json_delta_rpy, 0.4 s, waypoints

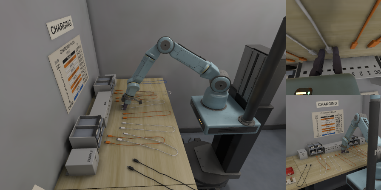R 674 -44 15, 37 7 -93, -19 98 0, 23. Base. Camera 555 872 707, -1 -84 -54, -100 3 -2

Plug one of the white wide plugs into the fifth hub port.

{"arm": {"position": {"x": -0.5, "y": -1.7, "z": 0.0}, "rotation": {"roll": 0.0, "pitch": -0.1, "yaw": 0.0}, "grip": 0.00}, "base": {"forward": 0.1, "left": 0.2, "turn_left": 0.0}}
